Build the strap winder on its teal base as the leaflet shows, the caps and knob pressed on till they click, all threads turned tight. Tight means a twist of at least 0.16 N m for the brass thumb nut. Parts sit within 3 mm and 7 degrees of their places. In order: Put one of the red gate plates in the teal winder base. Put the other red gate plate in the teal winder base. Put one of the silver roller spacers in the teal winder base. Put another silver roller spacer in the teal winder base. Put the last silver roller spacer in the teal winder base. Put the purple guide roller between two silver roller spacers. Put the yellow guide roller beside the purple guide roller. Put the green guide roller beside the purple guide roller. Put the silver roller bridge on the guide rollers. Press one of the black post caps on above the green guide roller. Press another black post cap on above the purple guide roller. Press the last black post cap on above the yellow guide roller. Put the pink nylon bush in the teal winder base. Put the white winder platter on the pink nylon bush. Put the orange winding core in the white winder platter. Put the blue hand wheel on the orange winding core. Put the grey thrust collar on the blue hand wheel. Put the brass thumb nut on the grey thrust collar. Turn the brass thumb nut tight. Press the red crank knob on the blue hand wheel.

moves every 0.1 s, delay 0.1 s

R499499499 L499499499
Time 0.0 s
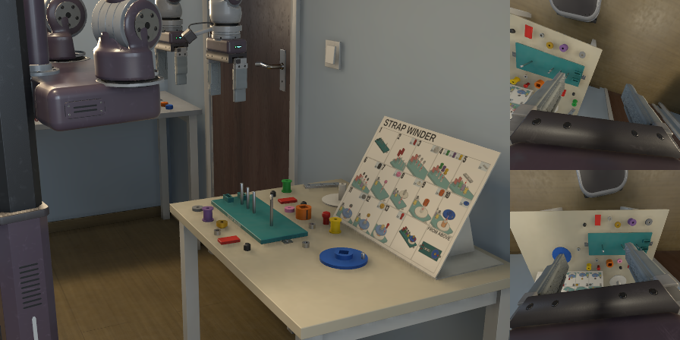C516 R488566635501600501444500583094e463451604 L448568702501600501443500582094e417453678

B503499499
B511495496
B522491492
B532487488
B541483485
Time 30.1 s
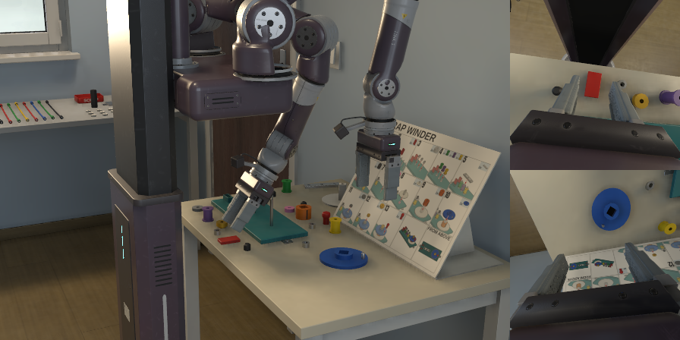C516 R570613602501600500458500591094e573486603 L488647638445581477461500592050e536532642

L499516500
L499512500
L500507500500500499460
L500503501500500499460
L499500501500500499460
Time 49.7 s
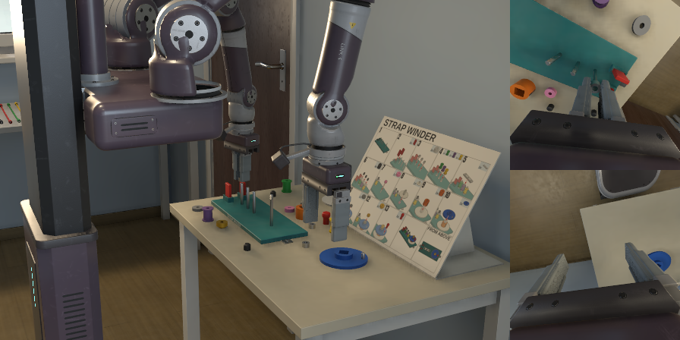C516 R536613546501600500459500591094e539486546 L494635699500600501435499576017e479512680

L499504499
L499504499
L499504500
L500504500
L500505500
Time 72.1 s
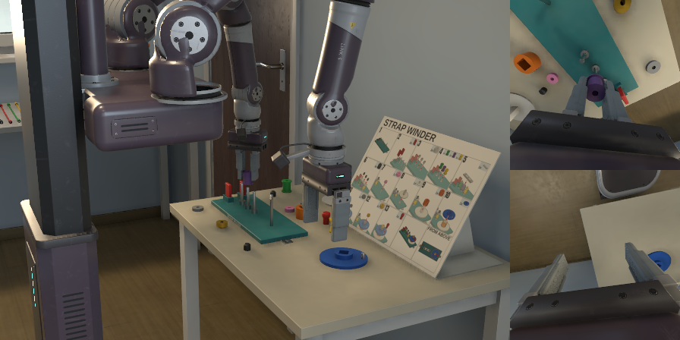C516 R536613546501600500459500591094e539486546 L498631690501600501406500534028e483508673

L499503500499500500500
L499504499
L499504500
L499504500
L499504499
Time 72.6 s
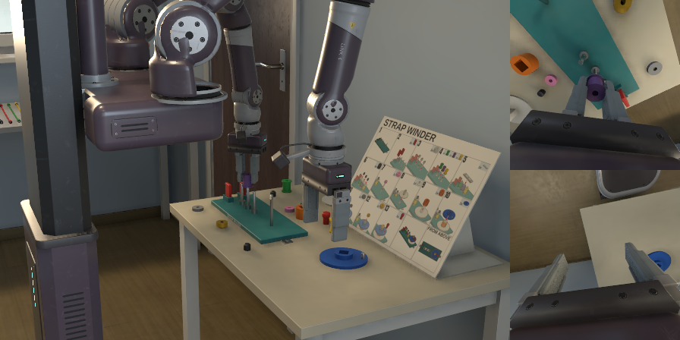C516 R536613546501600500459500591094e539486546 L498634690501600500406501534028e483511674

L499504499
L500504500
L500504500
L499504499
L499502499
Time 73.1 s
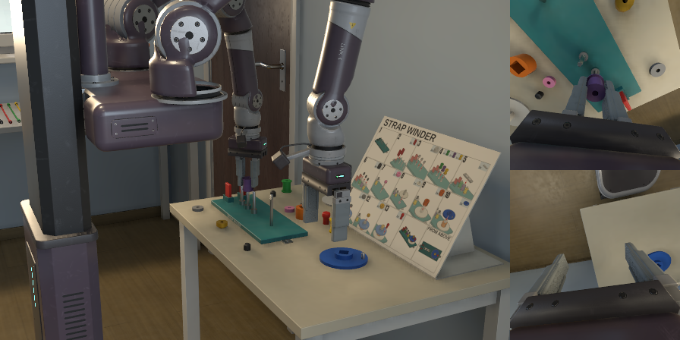C516 R536613546501600500459500591094e539486546 L498637690501600500406501534028e483513674

hold
hold
L499504500
L499509500
L500514500
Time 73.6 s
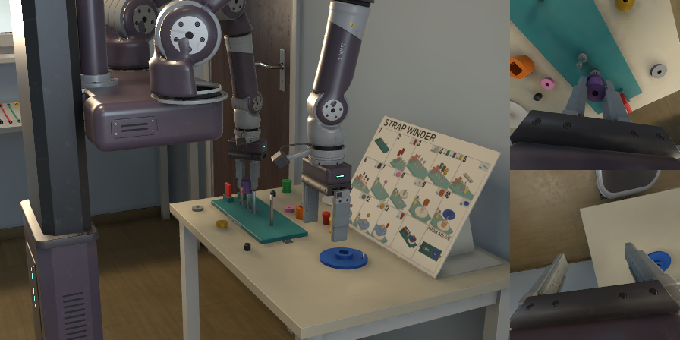C516 R536613546501600500459500591094e539486546 L498639690501600500406501534028e483514675

L500517499
L499515499
L499510499
L499506500
L499503500500500500512
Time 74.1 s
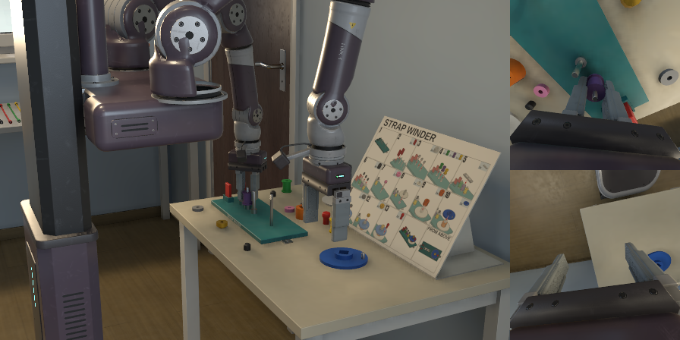C516 R536613546501600500459500591094e539486546 L498647690501600500406501534028e484523675

hold
hold
hold
L500498499
L500492499
L499483499
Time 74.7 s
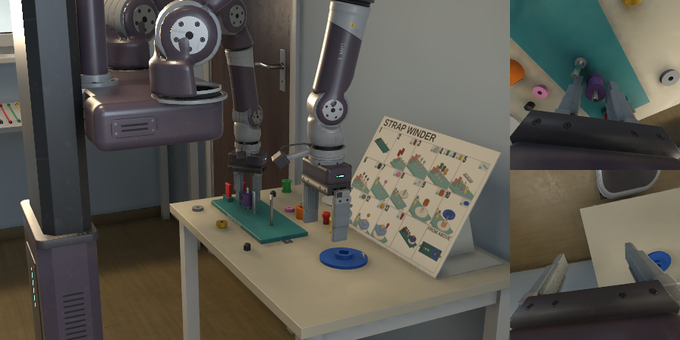C516 R536613546501600500459500591094e539486546 L498646690500600500406501534040e484523675

L500471499
L505463496500501500513
L522469486500503500500
L539482474500505500500
L548496468500507501500
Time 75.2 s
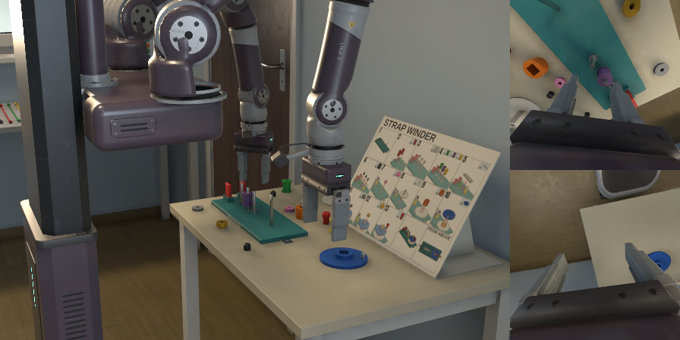C516 R536613546501600500459500591094e539486546 L505632686501600500407501537053e486509671

L550506467499508501500
L550511467499508500500
L550513467500508499500
L550513467500508499500
L549512467500507499500
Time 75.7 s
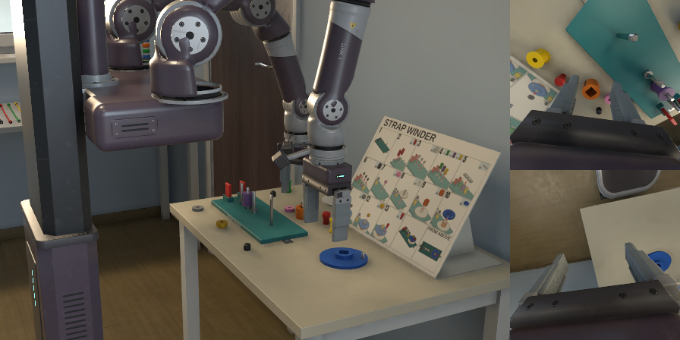C516 R536613546501600500459500591094e539486546 L532636668499600500414499550053e501516655

L544511470499506499500
L538509475499505499500
L527507482
L516504489500501499500
L508501494
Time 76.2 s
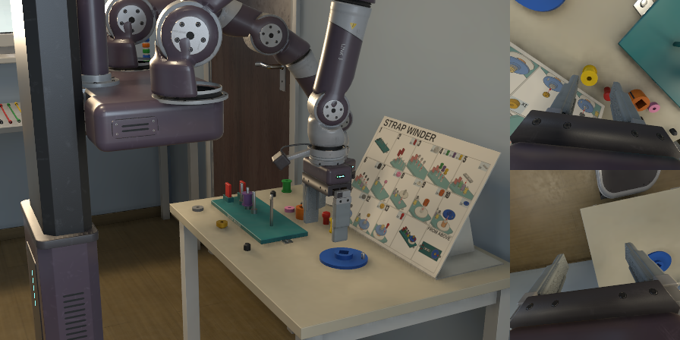C516 R536613546501600500459500591094e539486546 L553641655499600500418499557053e508532642

hold
L499500500
hold
hold
hold
L499506500
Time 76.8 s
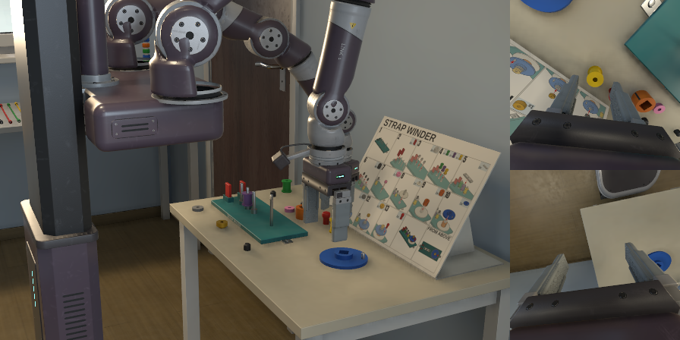C516 R536613546501600500459500591094e539486546 L554642654500600500418500558053e509533642

L499513500
L499518500500501499500
L499520500
L499516500
L499510500500500500460
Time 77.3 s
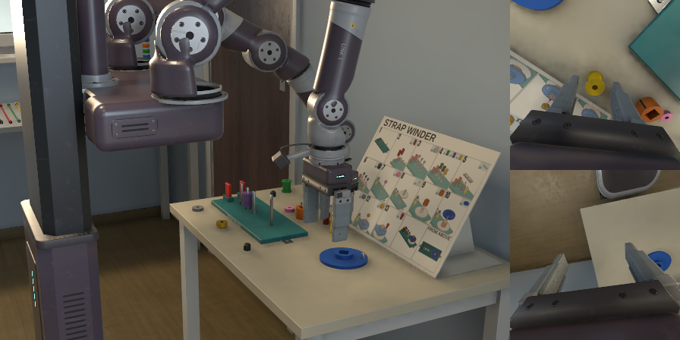C516 R536613546501600500459500591094e539486546 L554650654500600500419500558053e507544642

L499504500500500500460
L499500500500500499462
hold
L499498500
L498492500500499500500
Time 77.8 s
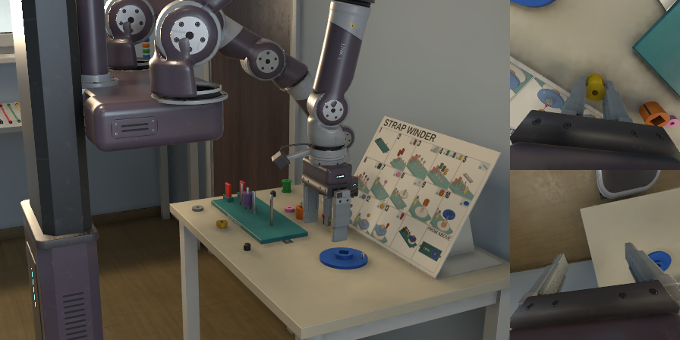C516 R536613546501600500459500591094e539486546 L554652654500600500419500558030e507545642

L497483501500498500500
L487473506500496500500
L474466513500493501500
L461467520500489501500
L451471525500485501500
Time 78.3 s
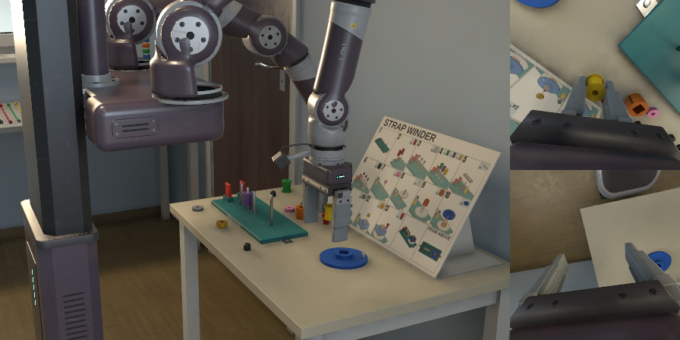C516 R536613546500600500459500591094e539486546 L549642657501600500415501553030e507529644

L446475528500483501500
L444478528500483501500
L444481528500484501500
L445484528500484501500e471478525
L449493526500487501500e472488522
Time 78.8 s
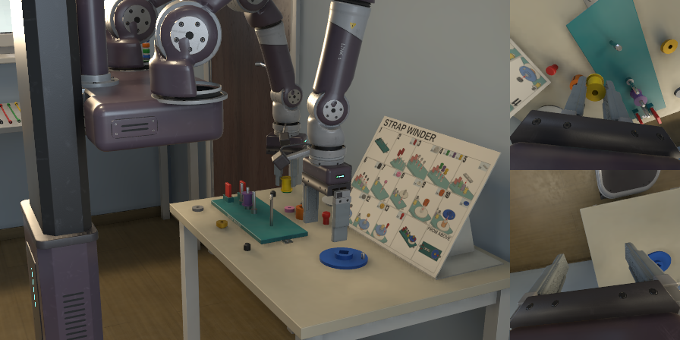C516 R536613546501600500459500591094e539486546 L521629672502600500403501526030e496507658

L457503521501490501500
L474511513501493501500
L489514506
L496509502
hold
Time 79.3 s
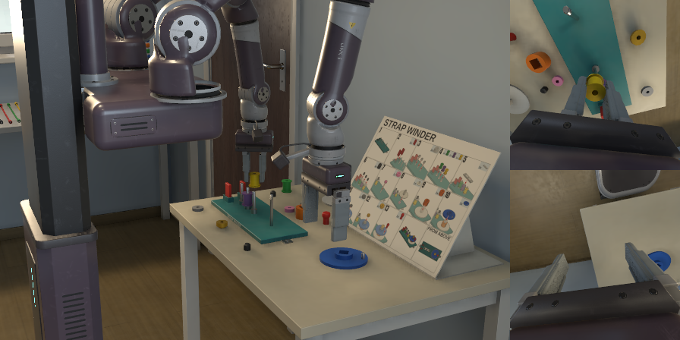C516 R536613546501600500459500591094e539486546 L502631681500600500400500509030e486507667

hold
L499499499
hold
hold
L499500500500499500500
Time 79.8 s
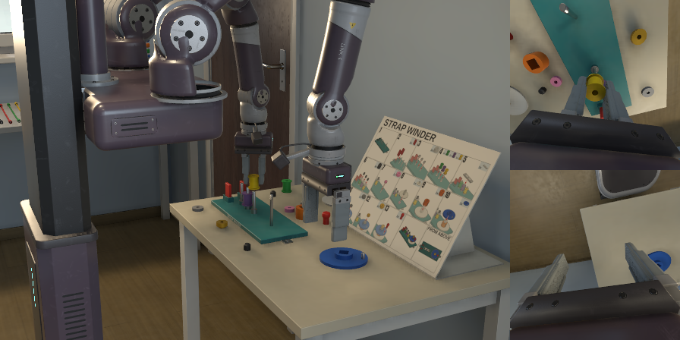C516 R536613546501600500459500591094e539486546 L502632681500600501400500509030e486508667

L499502499499499500500
L499503499
L500502500
L500502500
L499504499
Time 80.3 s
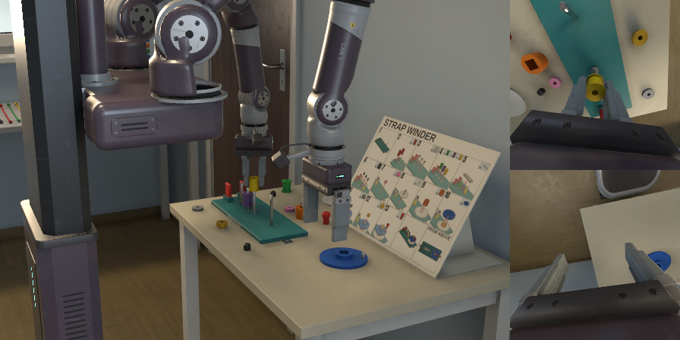C516 R536613546501600500459500591094e539486546 L502633681500600500400500508030e487509667

L499505499
L499504500
L499504500
L499505499
L500503499
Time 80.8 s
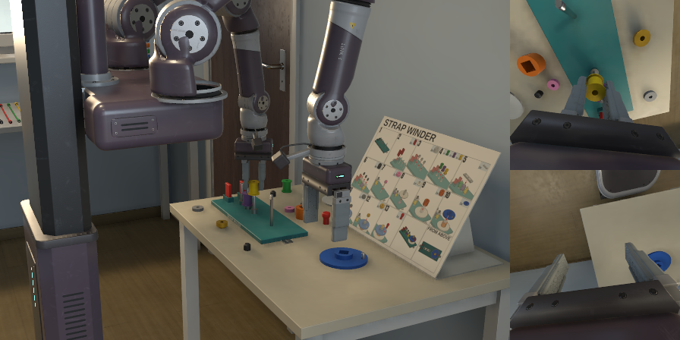C516 R536613546501600500459500591094e539486546 L502636681500600500400500508030e487512668

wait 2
L499499500
hold
L499502500
L499506500
L499511499
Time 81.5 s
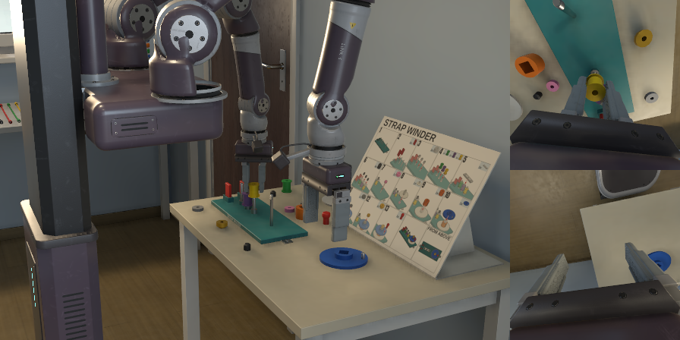C516 R536613546501600500459500591094e539486546 L502638681500600500400500508030e487513668

L499516499
L500517500
L499513500
L499508499
L500504500
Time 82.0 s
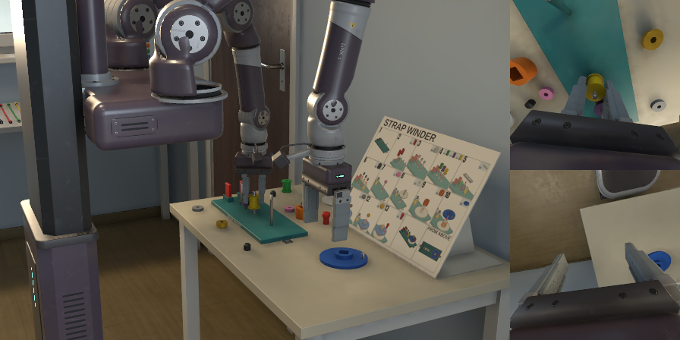C516 R536613546501600500459500591094e539486546 L502646681500600500400500508030e488522668

L499501500500500500510
hold
hold
hold
L500496499
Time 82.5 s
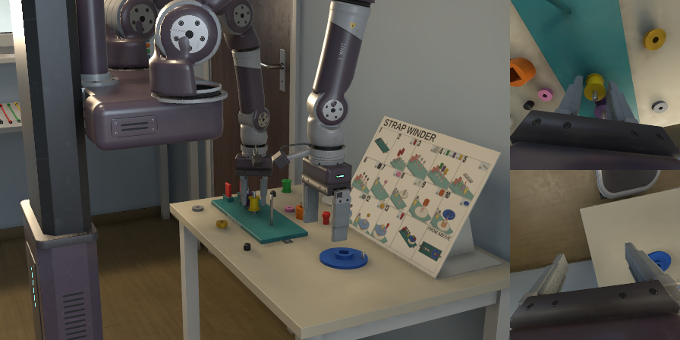C516 R536613546501600500459500591094e539486546 L502646681500600500400500508040e488522669

L500490499
L498481503500498500500
L496473511500494500500
L493473520500489500513
L491479528500484500500
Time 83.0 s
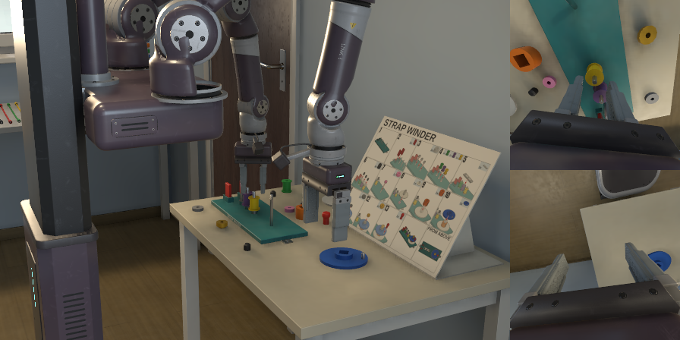C516 R536613546501600500459500591094e539486546 L502637685501600500400501502040e486515669

L491486529500485501500
L493491522500491501500
L496495512500496500500
hold
L499499500
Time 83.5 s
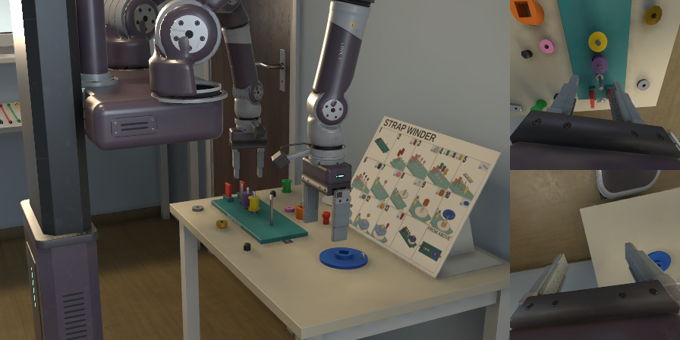C516 R536613546501600500459500591094e539486546 L498632696500600499401500484053e481510676

L499499499
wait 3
L500499499
hold
hold
L499499499
hold
hold
B507504500
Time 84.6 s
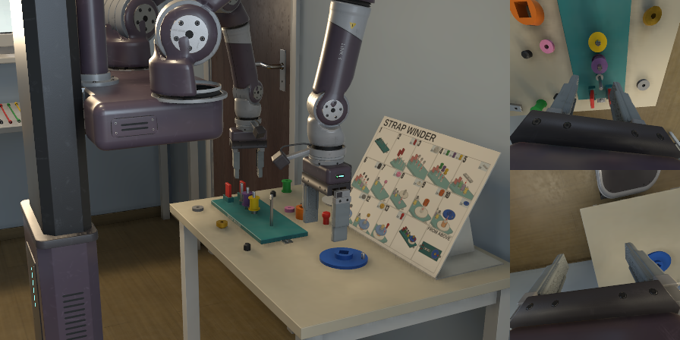C516 R536613546501600500459500591094e539486546 L498632696500600500401500484053e481510676

B518510500
B530517500
B539523500
B547527500
B551529499
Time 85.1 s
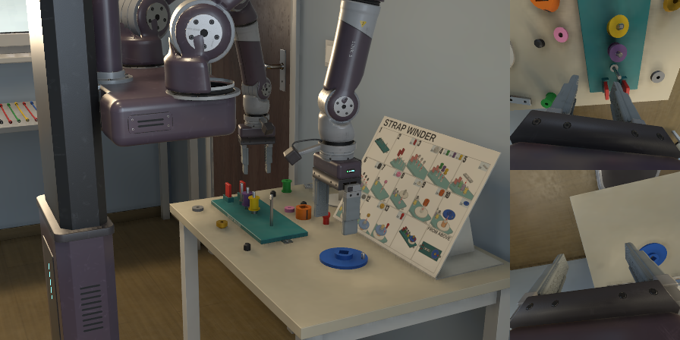C516 R543613556501600501459500591094e547486558 L506631706500600500401500484053e489510687

B552530499
B549528500
B543524500
B534520500
B523514500
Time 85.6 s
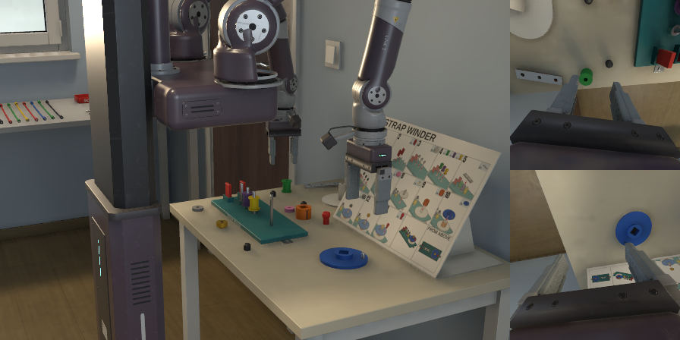C516 R562613583500600500459500591094e565486583 L525632733500600499401500484053e507510712

B511507500
hold
hold
hold
hold
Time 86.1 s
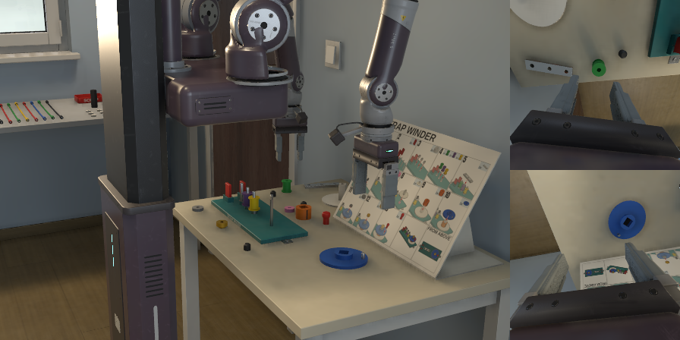C516 R565613588501600500459500591094e569486589 L528631738500600500401500484053e511510718

hold
hold
hold
hold
hold
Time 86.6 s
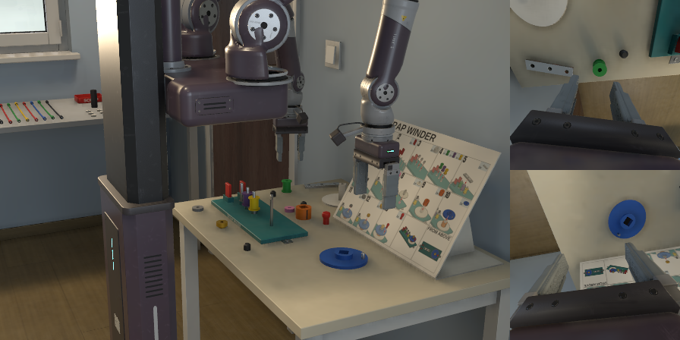C516 R566613588501600500459500591094e570486589 L529632738500600500401500484053e511510718

L499504499
L498510499
L497515498
L496518497
L496517497
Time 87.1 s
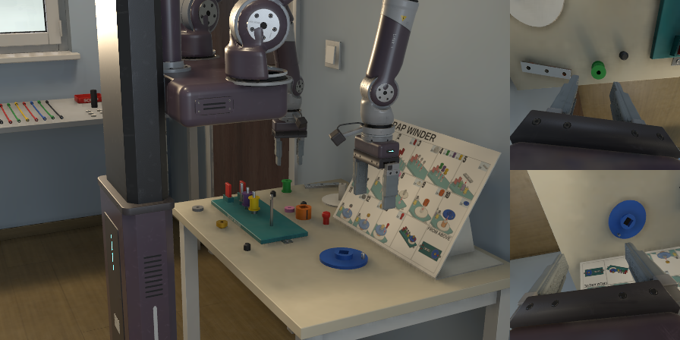C516 R566613588501600500459500591094e570486589 L528636738500600499401500484053e511514718

L497512497
L498505499501499500500
hold
L500499499500500500500
hold
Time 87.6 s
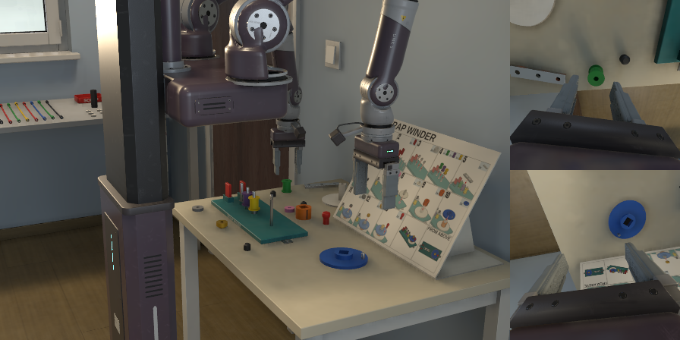C516 R566613588501600500459500591094e570486589 L527642737500600500401500483053e511519719

hold
L498506499
L497513498
L498519498
L499521499
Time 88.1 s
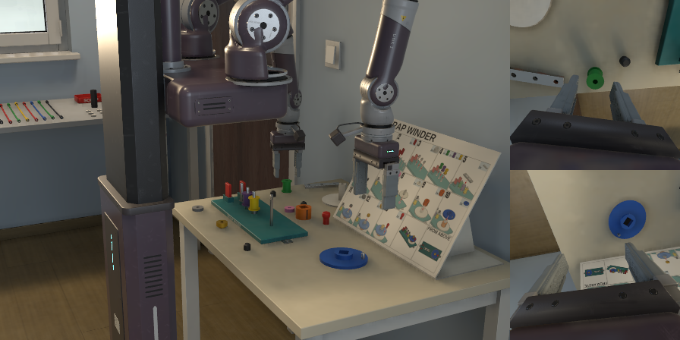C516 R566613588501600500459500591094e570486589 L527645737500600500401500483053e512522719

L500516500
L499509500500500500460
L499503499500500500460
L499500499501500499465
hold
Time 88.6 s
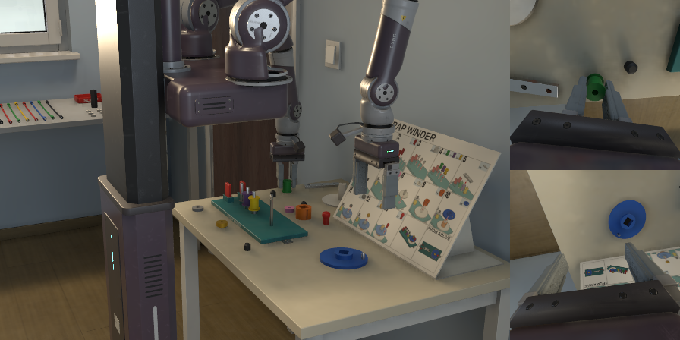C516 R566613588501600500459500591094e570486589 L527652737499600499401499483028e512529719

L499499499500500500500
L499493499
L499485499
L493476492
L486470484
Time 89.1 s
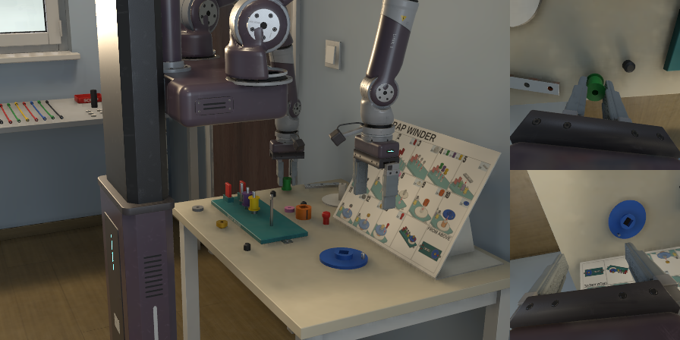C516 R566613588501600500459500591094e570486589 L526649736500600500401500483028e512526719

L477468473
L469469465
L465473460
L464476458500499500500
Re499500500 L463479458e494478493
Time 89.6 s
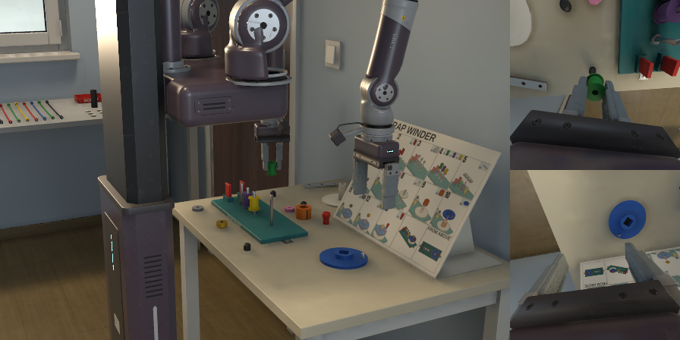C516 R566613588501600500459500591094e570486589 L513633721501600501401501483028e508507714

L464482459
L468491463
L473501469
L483508482
L493511493
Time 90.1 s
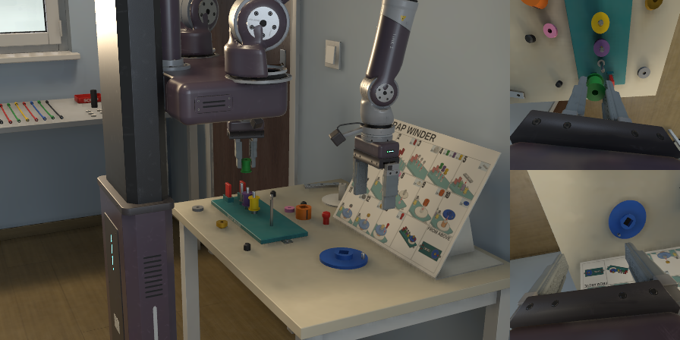C516 R566613588501600500459500591094e569486589 L496627701501600501402501483028e504501711

L498508498
hold
hold
L499499499
hold
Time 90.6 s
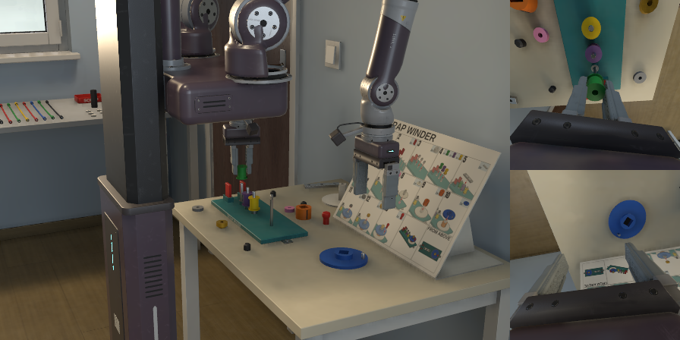C516 R566613588501600500459500591094e569486589 L494630699501600501402501483028e505505711

L499501500
L499503500
L499504500499500501500
L499504500
L499503500
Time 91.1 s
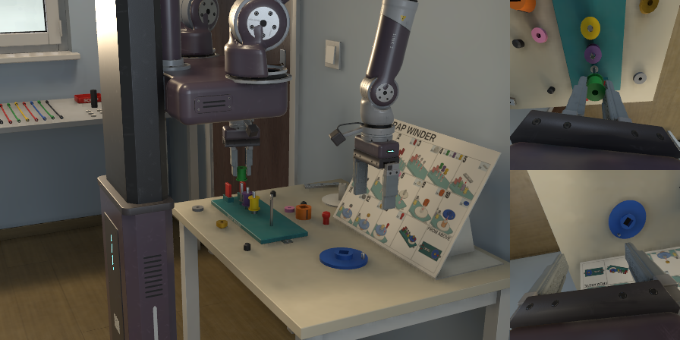C516 R566613588501600500459500591094e569486589 L494632699500600500402500483028e505507711

L499503499
L500504499
L500505500
L499505500
L499504500
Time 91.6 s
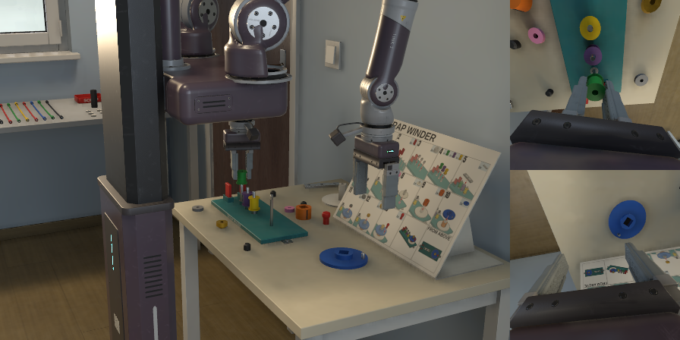C516 R566613588501600500459500591094e569486589 L494634699500600500402500483028e505509712

L499504500
L499504499
hold
L500500500
hold
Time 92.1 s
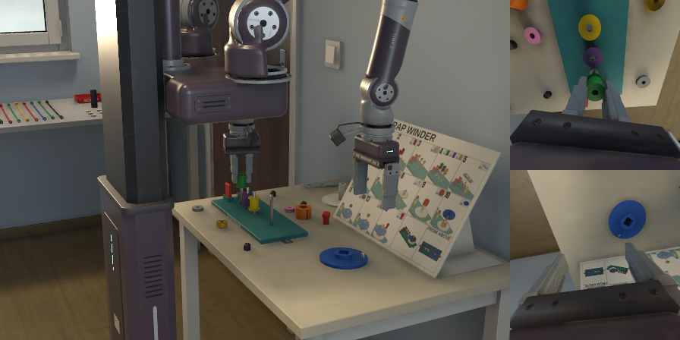C516 R566613588501600500459500591094e569486589 L494637699500600500402500483028e505512712

hold
L499504499
L499509499
L499514500
L499517500
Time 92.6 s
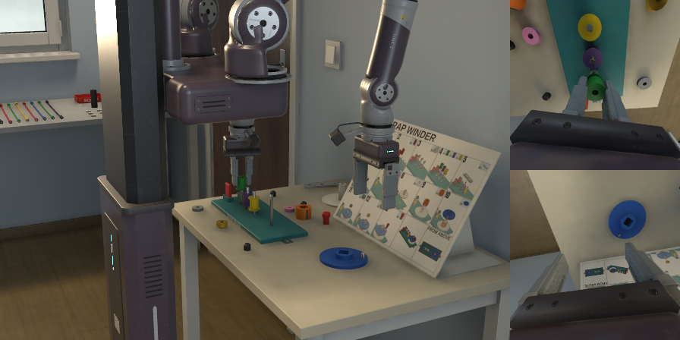C516 R566613588501600500459500591094e569486589 L494639699500600500402500483028e505514712

L499515500
L500511500
L500506499
L499503499500500500512
hold
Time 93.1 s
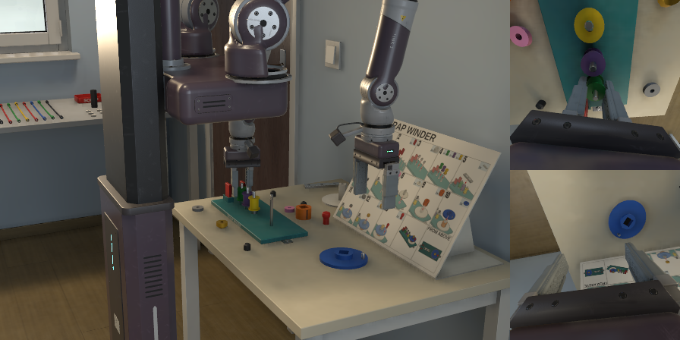C516 R566613588501600500459500591094e569486589 L494646699500600500402499483028e506522712

L499498500
L499491500
L501483501500501500500
L506473505500505500500
L514467511500512500506
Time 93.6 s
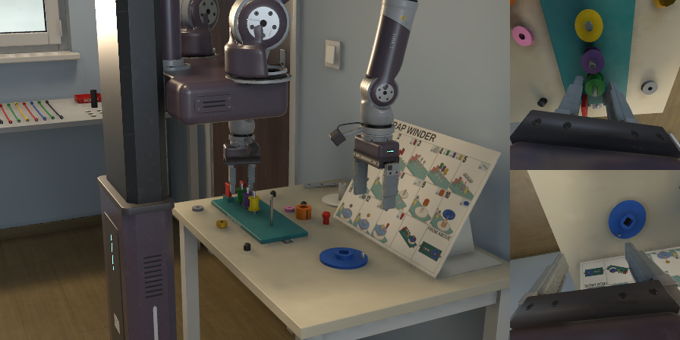C516 R566613588501600500459500591094e569486589 L494643700500600500401500483040e506518712

L528477523500521500500
L541493533500529500500
L544503536499532500500
L541507534499533499500
L538508532500533499500
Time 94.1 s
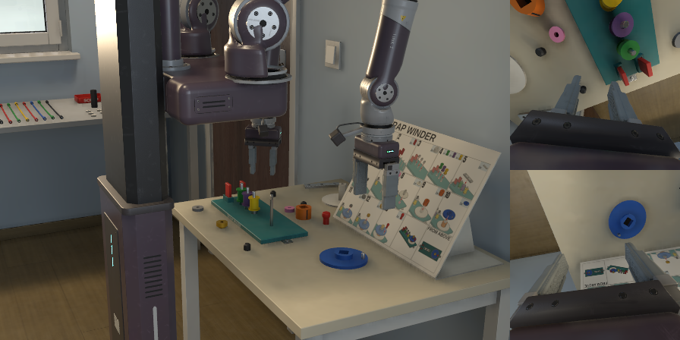C516 R566613588501600500459500591094e569486589 L511635713499600500403499525046e511508712

Re500500501 L536507530500533499500e508514502
L536507529500534499500
L538508530500534499500
L539509533501533499500
L541509534500532499500
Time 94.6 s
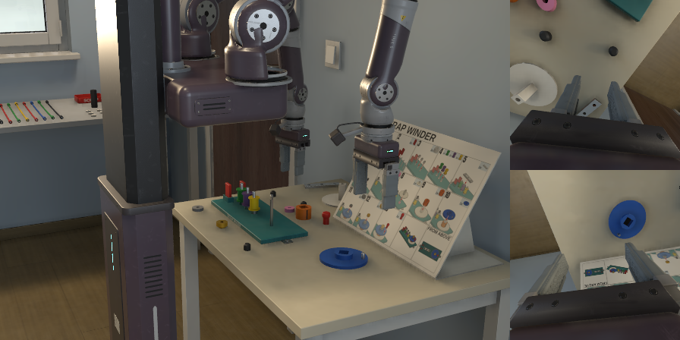C516 R566613588501600500459500591094e569486589 L532639730499600499438500579046e516516714

L540508533500528499500
L536508530501523499500
L526506522501515499500
L517503513501508499500
L508501506501504499500
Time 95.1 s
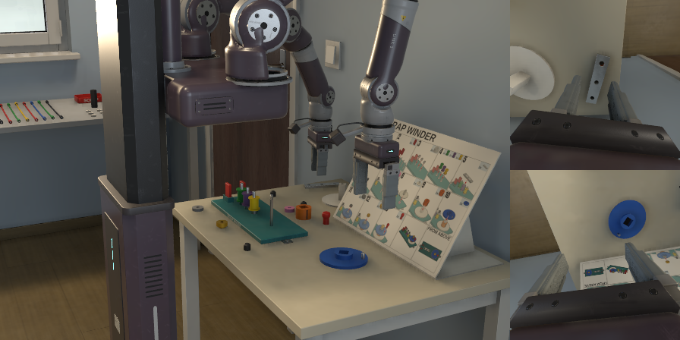C516 R566613588501600500459500591094e569486589 L552644747499600499481500598046e520533716

hold
hold
hold
L499506499
L498513498
